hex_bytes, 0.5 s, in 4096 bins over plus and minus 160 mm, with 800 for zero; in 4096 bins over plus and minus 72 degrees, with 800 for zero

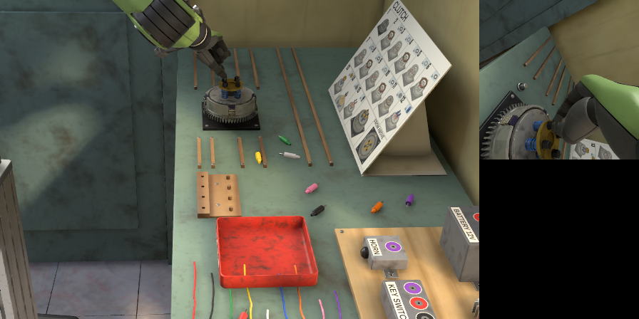R -19 703 1530, 52 85 4, 0 -4 100, 0, tips 16 43 122, 18 52 123, 7 44 68, -10 40 59. Base. Camera 814, 2 53 85, 100 -3 0

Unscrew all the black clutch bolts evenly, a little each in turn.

8087F47FC7157906B3FE97EC7748617E08A586680180282F80080083C800800800
